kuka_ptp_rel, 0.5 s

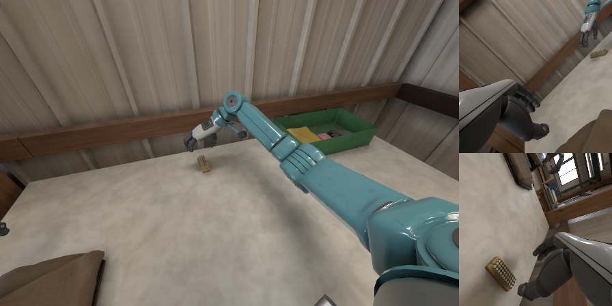R joints 70 26 -27 58 72 -75 -79, 691 -247 109, 40 -2 -91, 18 98 6, 64, tips 15 7 124, 21 87 126, 4 86 125. L joints 42 67 -30 132 43 -54 39, 522 244 176, 38 -14 -91, -86 31 -41, 37, tips 15 -21 124, 21 -73 125, 4 -73 125. Torso joints 242. Base. Head -32 38. Camera 168 -46 509, 67 -42 -62, -53 -85 0

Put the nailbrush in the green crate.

R: PTP_REL {A1 -0.72, A2 -0.73, A3 -0.03, A4 -1.94, A5 -0.12, A6 1.46, A7 -1.88}
R: GRIP(64.4)
L: GRIP(37.6)
SET_base({forward 0.2, left 0.4, turn_left 0.01})
